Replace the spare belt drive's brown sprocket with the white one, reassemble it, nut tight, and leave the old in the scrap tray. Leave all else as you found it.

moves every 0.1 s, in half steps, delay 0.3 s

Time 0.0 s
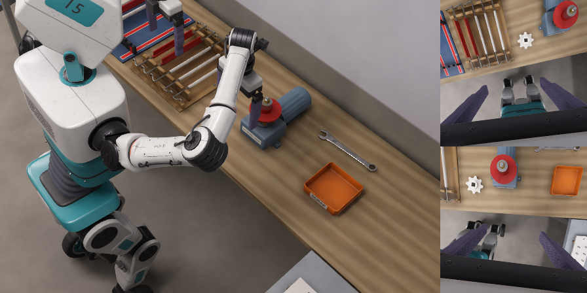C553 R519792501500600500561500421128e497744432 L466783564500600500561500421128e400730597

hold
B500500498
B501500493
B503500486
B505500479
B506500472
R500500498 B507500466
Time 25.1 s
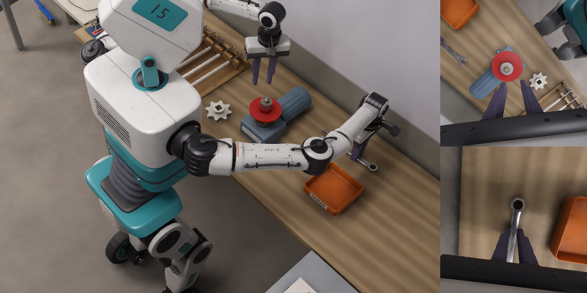C553 R624869519500600500428500430019e572795466 L542814551498600500400498491031e478757586

L507514489
hold
L500500500
hold
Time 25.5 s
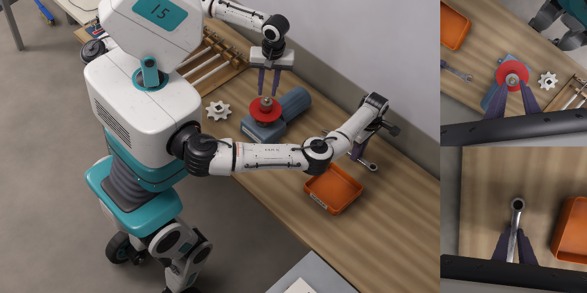C553 R625869519500600500429500430019e572795466 L546820544499600500400499509031e481761582

L500502500
L500514500
L500528500
L500532498
L500526500
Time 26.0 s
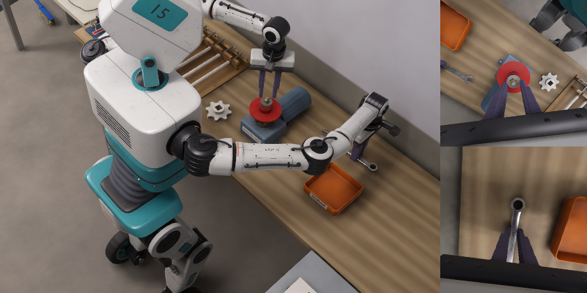C553 R625869519500600500429500430019e572795466 L546821544500600500400500508031e482761582

L500516500
hold
hold
hold
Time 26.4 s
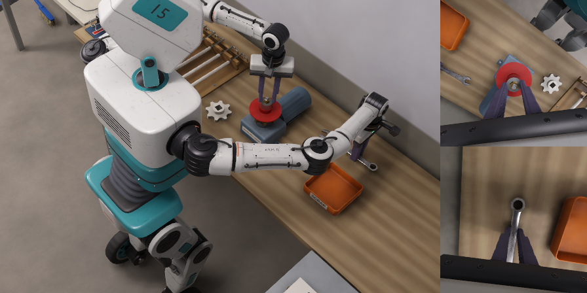C553 R625869519500600500429500430019e572795466 L546827544500600500400500508031e482764583

R500500502500500500525 L500498500500500498469
hold
hold
hold
hold
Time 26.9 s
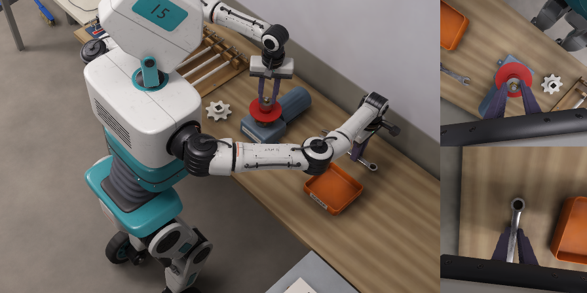C553 R624869519500600500429500430019e572795466 L546827544500600500400500508031e482764584

hold
hold
hold
R500500498
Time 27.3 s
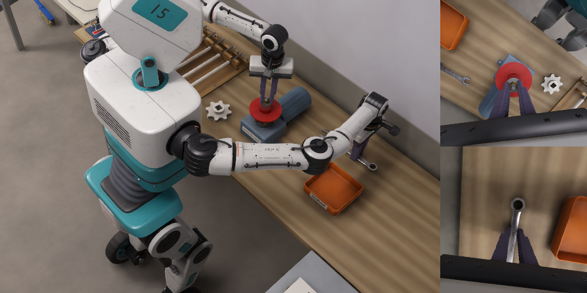C553 R624869519500600500429500430019e572795466 L546827544500600500400500508018e482764584

hold
R500490500 L500500500500474500500e499492498
R500470500 L500500500500428500500
R500444500 L500500500500396500500e497484493
R498422500500498500500 L500500500500386500500
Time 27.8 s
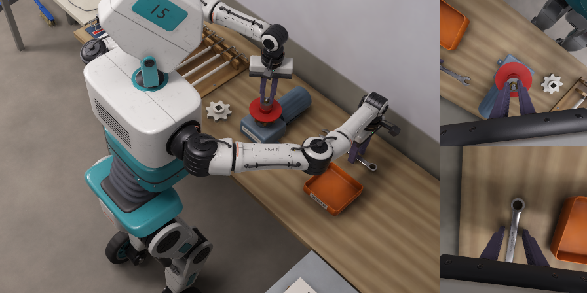C553 R624869519500600500429500430044e572795466 L546827544500600500400500508018e482764584

R484414488500488500503 L500500500500386500500e496482493
R462422469500470500500 L500500500500386500500
R445434452500454500507e494470419 L500500500500384500500e496482491
R433446443500444502500e488476409 L500500500500384500500
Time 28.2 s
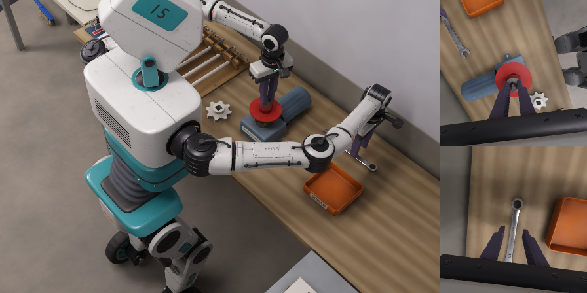C553 R624858519501600500429501430044e572790465 L546827544500600500417500444018e482761583

R427454442500440502509 L500500498500386500500
R428456440498440501500 L500500498500386500500e494482488
R426454440498440501504 L500500498500386500500
R426454440499440504500 L500500498500386500500e493480486
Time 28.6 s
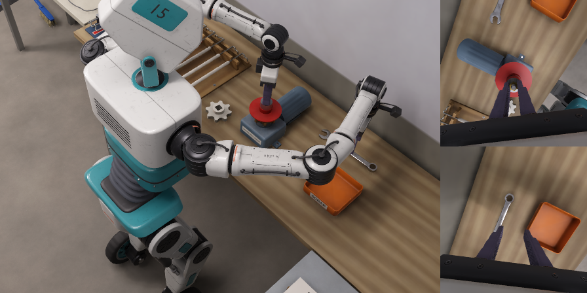C553 R613843510501600501454501411051e571784448 L546827544500600500490500400018e481757581

R429456442499442504503 L500500498500386500500
R433458445498444501500 L500500498500386500500
R445466454498454501500 L500500498500386498500
R463476467500468502500 L500500498500384498500e497494497
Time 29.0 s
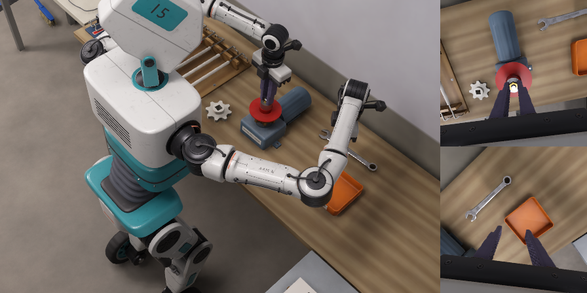C553 R597832497501600501498501400058e566783431 L546827544500600500569500428018e480753578

R478488480499480504500 L500500498500384500500
R489496493 L500500498498386500500e500498500
L500500498499412498510
L500500498500458500509
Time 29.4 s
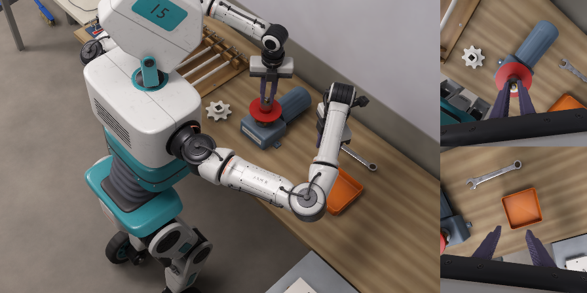C553 R586825487501600501531500405061e560783421 L546827544500600501600500507018e479751576

L500500498500490500500
hold
hold
hold
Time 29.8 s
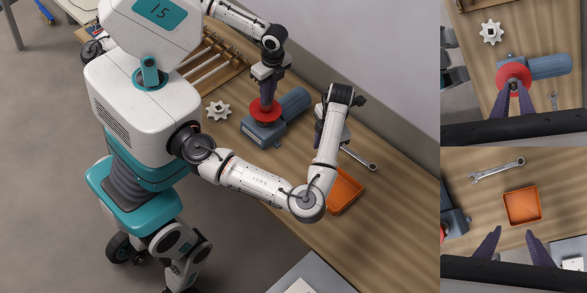C553 R584824487500600500535500406061e560783420 L546827544500600501577500564018e479750575

L500500502500526500500
L500500502500572500500
L500500500500604500500
L500500500500614500500e505518514
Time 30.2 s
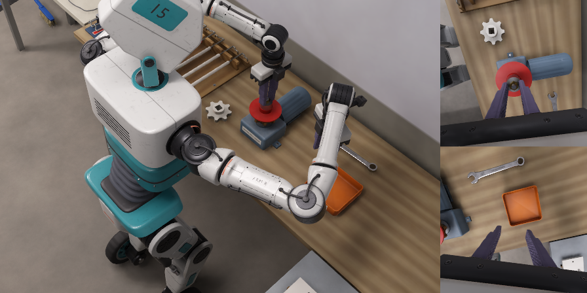C553 R584824487500600500534500406061e560783420 L546827543500600500577500564027e479750575

L500500500500614500500
L500500500502614500500
L500502500502616500500e506520508
L500502500500616502500
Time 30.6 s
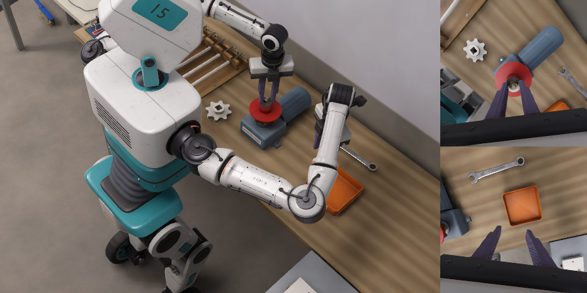C553 R584824487500600500534500406061e560783420 L546827544500600500600500501027e479754579

L500500500500614502500e504516507
L500500500500614500500
L500500500500616500500
L500500500502616500500e503516505
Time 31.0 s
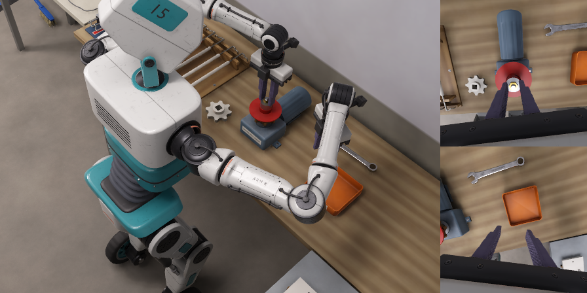C553 R584824487500600500534500406061e560783420 L546827544500600500565500424027e481758581

L502500500502614500500
L500500500500614500500e503512503
L500500500500614500500
L500500502500616500500
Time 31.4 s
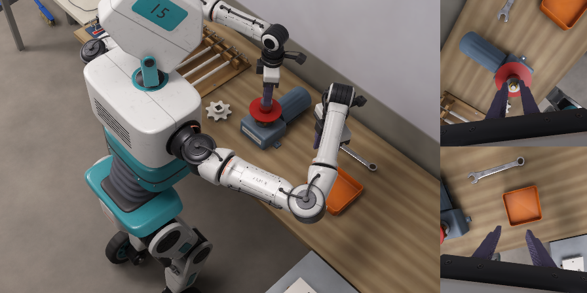C553 R584824487500600500534500406061e560783420 L546827544500600500483500401027e482762583

L500500500500616500500e503512503
L500500500500614500500
L500500500500614500500e501508502
L500502500500616500500
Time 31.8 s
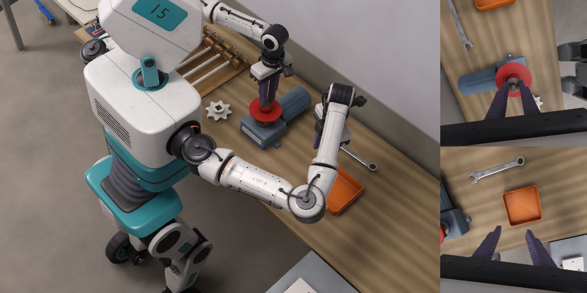C553 R584824487500600500534500406061e560783420 L546827544500600500414500450027e483766584

L500500500500616500500
L500500500500614500500e502508500
L500500500500614500500
L500500500502616500500
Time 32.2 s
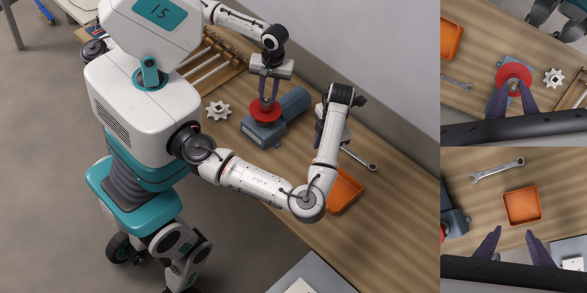C553 R584824487500600500534500406061e560783420 L546827544500600500406500534027e483768584

L500500500500590500473
L500500500500542500500
hold
hold
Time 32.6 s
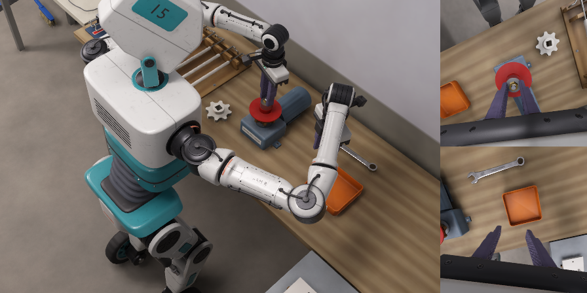C553 R584824487500600500534500406061e560783420 L546827544500600500465500594027e484770584

hold
hold
L500500500500476500500e496490501
L500500500500430498500
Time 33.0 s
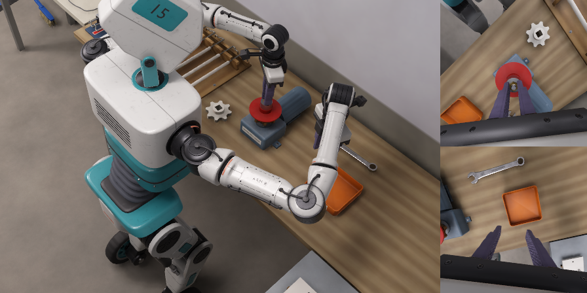C553 R584824487500600500534500406061e560783420 L546827544500600500483500599018e484771584

L500500500500400498500
L500500500500392500500e499490498
L500500500500390500500
L500500500500388500500
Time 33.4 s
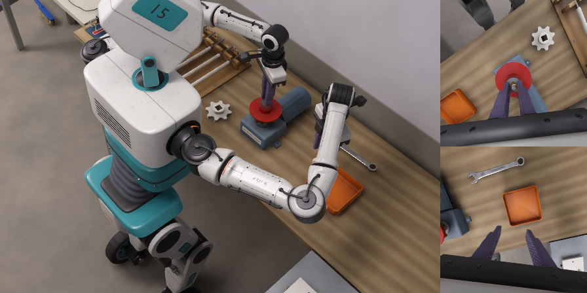C553 R584824487500600500534500406061e560783420 L546827544500600500460500592018e484770584

L500500500500388500500e496490499
L500500500500390498500
L500500500500390498500e497484497
L500500500500390500500
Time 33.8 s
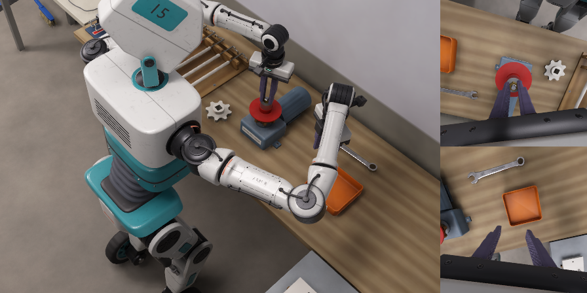C553 R584824487500600500534500406061e560783420 L546827544500600500405500532018e483768584

L500500500500390500500e497486495
L500500500500388500500
L500500500500388500500e495484497
L500500500500390498500
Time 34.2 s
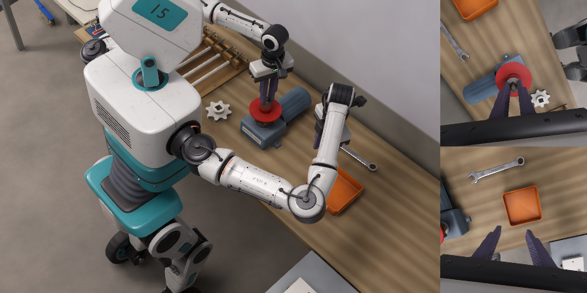C553 R584824487500600500534500406061e560783420 L546827544500600500413500451018e483765583

L500500500500390498500
L500500500500390500500e495484495
L500500500500390500500
L500500498500390500500e494482492
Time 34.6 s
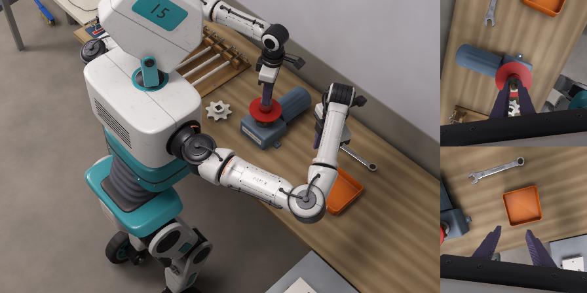C553 R584824487500600500534500406061e560783420 L546827544500600500478500402018e482762583

L500500498500388500500
L500500498500388498500e494480490
L500500498500390498500
L500500498500390500500e493480488
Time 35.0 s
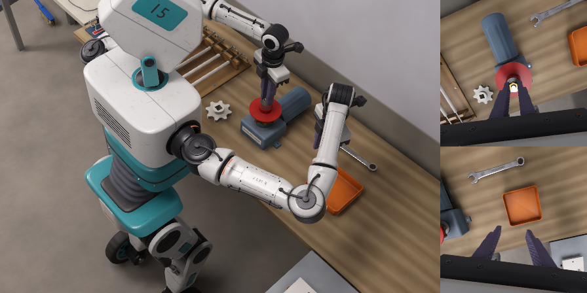C553 R584824487500600500534500406061e560783420 L546827544500600500558500419018e481759581

L500500498498390500500
L500500498500390498500
L500500498500414498510e494484488
L500500498498460500509
